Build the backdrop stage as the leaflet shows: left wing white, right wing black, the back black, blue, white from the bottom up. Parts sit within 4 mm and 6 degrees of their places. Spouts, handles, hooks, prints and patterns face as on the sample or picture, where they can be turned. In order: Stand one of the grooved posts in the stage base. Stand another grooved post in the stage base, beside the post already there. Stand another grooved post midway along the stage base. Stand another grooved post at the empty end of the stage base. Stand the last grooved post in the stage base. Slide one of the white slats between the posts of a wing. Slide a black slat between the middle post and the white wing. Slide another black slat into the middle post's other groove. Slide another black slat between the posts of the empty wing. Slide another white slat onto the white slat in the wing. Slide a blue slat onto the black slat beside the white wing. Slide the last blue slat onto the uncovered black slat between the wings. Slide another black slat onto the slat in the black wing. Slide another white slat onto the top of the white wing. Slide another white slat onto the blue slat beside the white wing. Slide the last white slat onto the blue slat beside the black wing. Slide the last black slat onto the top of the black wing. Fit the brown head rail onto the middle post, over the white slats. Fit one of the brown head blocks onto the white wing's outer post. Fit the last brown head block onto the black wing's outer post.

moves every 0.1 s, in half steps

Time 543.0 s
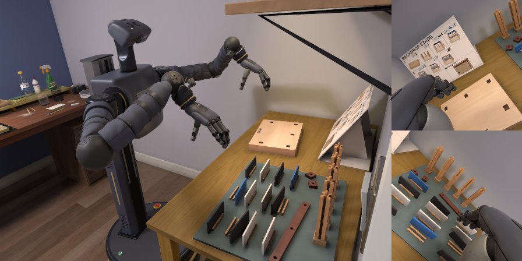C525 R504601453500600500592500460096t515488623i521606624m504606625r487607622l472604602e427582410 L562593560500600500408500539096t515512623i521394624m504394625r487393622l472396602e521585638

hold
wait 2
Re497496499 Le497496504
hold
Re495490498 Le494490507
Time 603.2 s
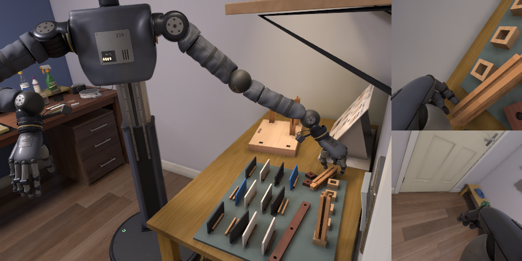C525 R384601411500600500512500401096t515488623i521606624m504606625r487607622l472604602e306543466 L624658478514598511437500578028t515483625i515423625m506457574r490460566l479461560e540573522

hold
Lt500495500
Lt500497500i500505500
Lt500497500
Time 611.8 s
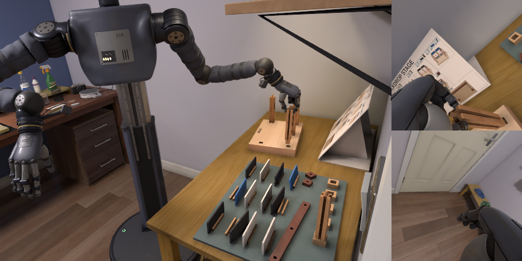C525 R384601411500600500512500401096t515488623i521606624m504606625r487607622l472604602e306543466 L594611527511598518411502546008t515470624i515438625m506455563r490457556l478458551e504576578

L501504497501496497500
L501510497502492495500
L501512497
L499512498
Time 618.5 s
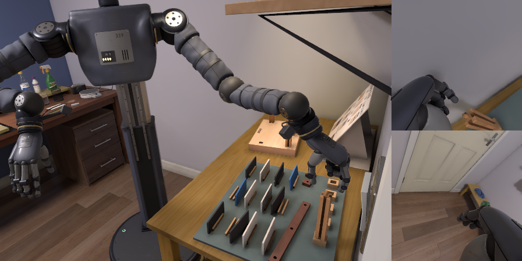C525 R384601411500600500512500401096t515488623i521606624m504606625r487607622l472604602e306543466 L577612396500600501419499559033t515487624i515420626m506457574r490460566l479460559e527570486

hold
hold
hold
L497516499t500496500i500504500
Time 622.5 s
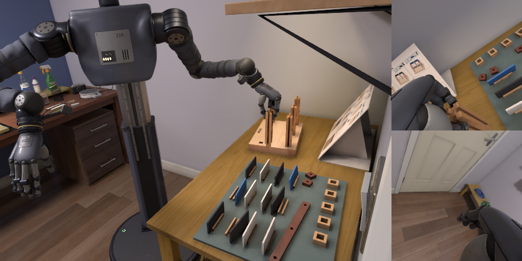C525 R384601411500600500512500401096t515488623i521606624m504606625r487607622l472604602e306543466 L568609513500600499412501548009t515471624i515439625m507454563r490458556l478458551e498571586

L492504610500496500500t501487497i502513496r500499499
L493504607500496500500t501492498i502508498
L494510600500496500500e430474524
L494516587500496500500t501491498e432502501
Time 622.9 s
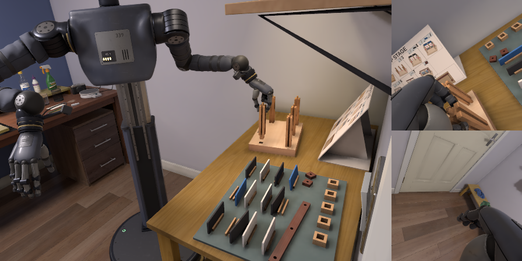C525 R384601411500600500512500401096t515488623i521606624m504606625r487607622l472604602e306543466 L566610536500600499411501545010t515471624i516438626m507454563r490457555l478458551e482562595

L494526554i501509497e449522486
L498530523e474522483
L501520506
hold
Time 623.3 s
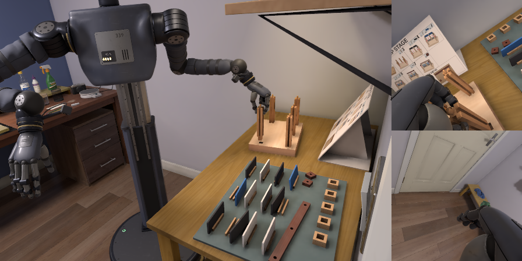C525 R384601411500600500512500401096t515488623i521606624m504606625r487607622l472604602e306543466 L566615541500600499410501545010t515472624i516439625m507454563r490457555l478458551e475565593

L500502500
hold
hold
L504502500496496502500
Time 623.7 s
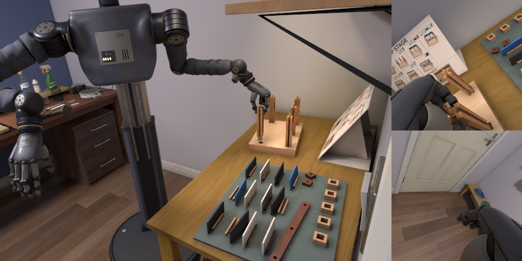C525 R384601411500600500512500401096t515488623i521606624m504606625r487607622l472604602e306543466 L566615541500600499410501544010t515472624i516439625m507454563r490457555l478458551e475565593

L507506501492492502500
L507510501494494501500
L503512501
L500512500
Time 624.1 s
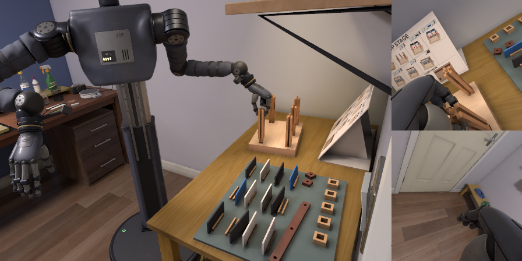C525 R384601411500600500512500401096t515488623i521606624m504606625r487607622l472604602e306543466 L567617541500600495409502541010t515472624i516439625m507454563r490457555l478458551e475567592

L498512501
L500508500
L500504500
hold
hold
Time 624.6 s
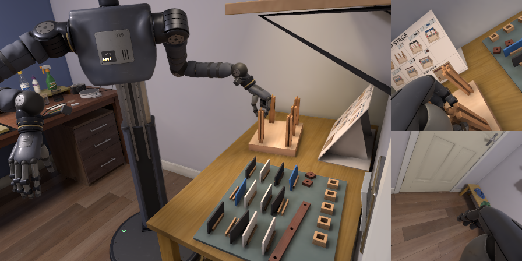C525 R384601411500600500512500401096t515488623i521606624m504606625r487607622l472604602e306543466 L567619541500600495409502541010t515472624i516439625m507454563r490457555l478458551e475567591

L500514500
L500526500
L498534501t502488497i501510497
L500536500t502486496i501512496
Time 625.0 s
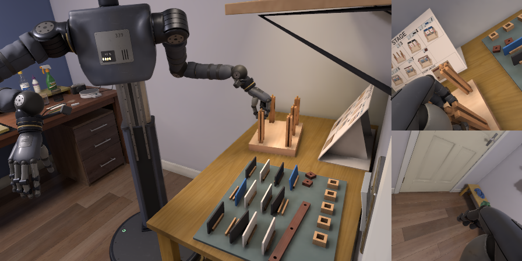C525 R384601411500600500512500401096t515488623i521606624m504606625r487607622l472604602e306543466 L567622541500600495409502541010t515472624i516439625m507454562r490457555l478458551e475569590

L498538501t503484495i502514496
L499536503t502482495i502516495
L499528503t502480494i503517494
Lt501480494i503520493
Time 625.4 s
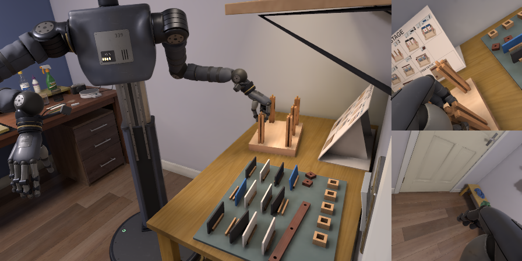C525 R384601411500600500512500401096t515488623i521606624m504606625r487607622l472604602e306543466 L567625541501600495409503541010t516472624i516440625m507454561r490457555l478458551e474570589

L498510501
L498502501
hold
L498502501
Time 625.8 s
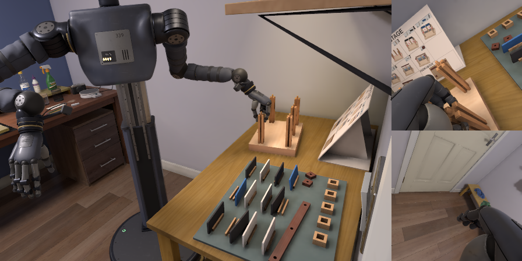C525 R384601411500600500512500401096t515488623i521606624m504606625r487607622l472604602e306543466 L567625541500600495409502541009t516472624i515440625m507454562r490457555l478458551e474570590

hold
L498502501
Lt501485496i502515495
Lt501495499i501505499
Lt500501500i500499500
Lt500502500i500498500
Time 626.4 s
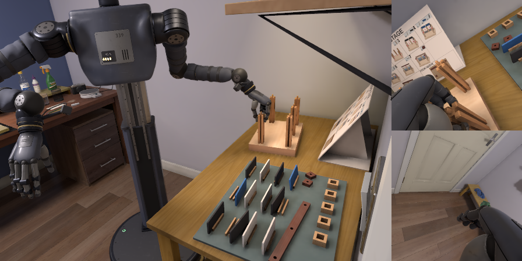C525 R384601411500600500512500401096t515488623i521606624m504606625r487607622l472604602e306543466 L567625541500600495409502541011t516473624i515438626m507454562r490457555l478458551e474569590

Lt500503500i500497500
Lt500504500i499497500
Lt500511500i500486499m500501505r500502504l500502504
Lt500513500i500483499m500502509r500501503l500501503
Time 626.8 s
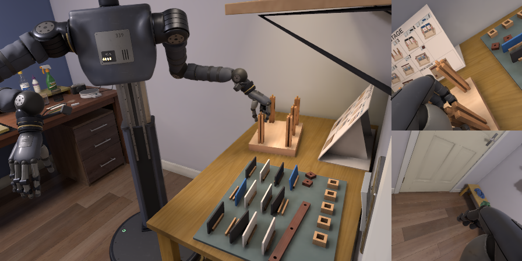C525 R384601411500600500512500401096t515488623i521606624m504606625r487607622l472604602e306543466 L567625541500600495409502541019t515478624i515433626m507455563r490458556l478458551e474569590

Lt500509500i500487500m500503510r500502507l501502506
Lm499500510r500501504l500500503
Li500499500m499498509l500500503
Lm499499508r500500502l500500502
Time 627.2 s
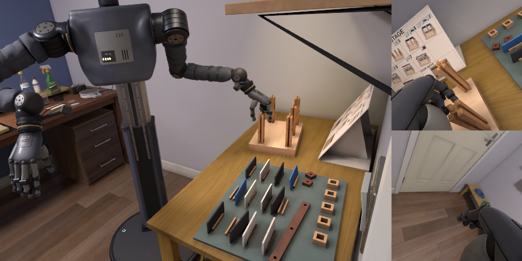C525 R384601411500600500512500401096t515488623i521606624m504606625r487607622l472604602e306543466 L567625541500600495409502541034t515487624i515420626m506456574r490459562l478460556e474569590

Lm500499506r500500502
Lr500500502
L499498498m500500503r500500502l501500501
L501496497m500500503r500500502
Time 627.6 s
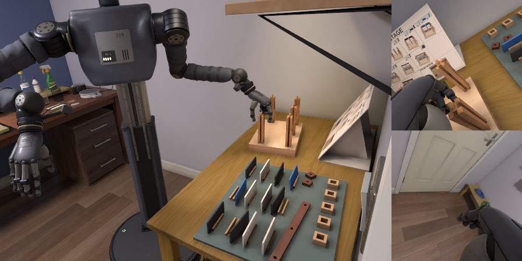C525 R384601411500600500512500401096t515488623i521606624m504606625r487607622l472604602e306543466 L567625541500600495409502541034t515487624i515420625m506456580r490460565l478460558e474569590

L501492497m500501501
L499478498l500501501
L499458498m500501498
L500436500m500500496
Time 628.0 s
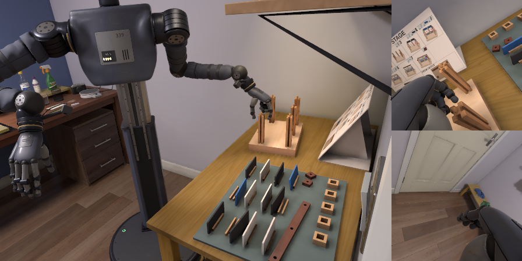C525 R384601411500600500512500401096t515488623i521606624m504606625r487607622l472604602e306543466 L567620541500600495409502541034t515487624i515420625m506457581r490460566l479461559e475568591

L500422500m500500495
L501432502m500499495e506490508
L501452502m500500497e500512491
L500476500e500512491
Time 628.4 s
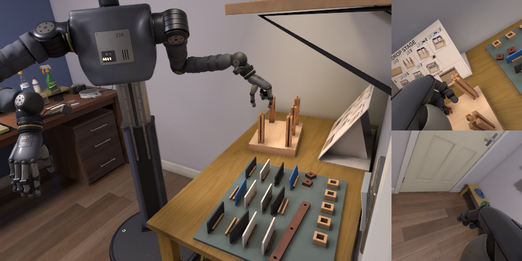C525 R384601411500600500512500401096t515488623i521606624m504606625r487607622l472604602e306543466 L567606541500600495409502541034t515487624i515420625m506456575r490460566l478461560e476566593

hold
hold
hold
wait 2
L502500499
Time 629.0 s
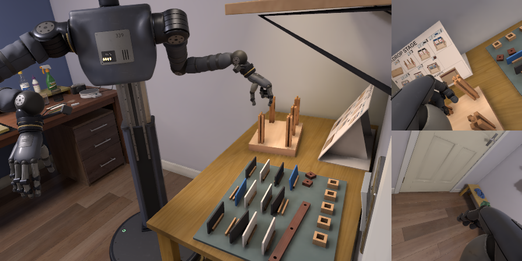C525 R384601411500600500512500401096t515488623i521606624m504606625r487607622l472604602e306543466 L567605541500600495409502541034t515487624i515420625m506457574r490460566l478461560e476566593

hold
L501500502
hold
hold
hold
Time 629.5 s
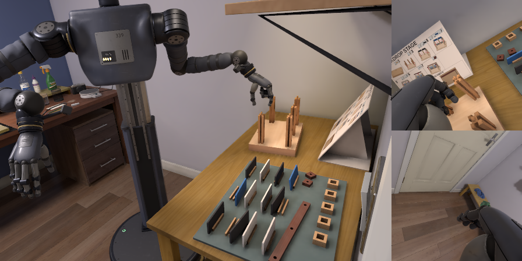C525 R384601411500600500512500401096t515488623i521606624m504606625r487607622l472604602e306543466 L567605541500600495409502541034t515487624i515420625m506457574r490460566l478461560e476566593

Lt500502500i501496501m500500504
Lt500510501i503488502m499498521
Lt500519500i505483501m499477542
Lt500521499i506480498m500445545
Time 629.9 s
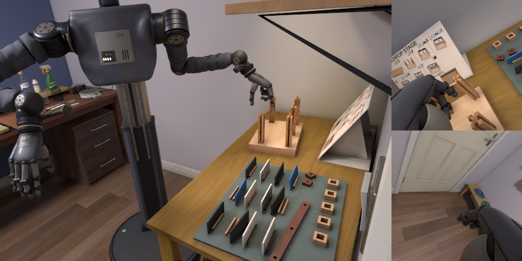C525 R384601411500600500512500401096t515488623i521606624m504606625r487607622l472604602e306543466 L567605541500600495409502541061t515501625i519404627m505446608r490460566l478461560e476566593

Lt500515498i506487497m501447528
Lm501464509
Lm501482499
hold
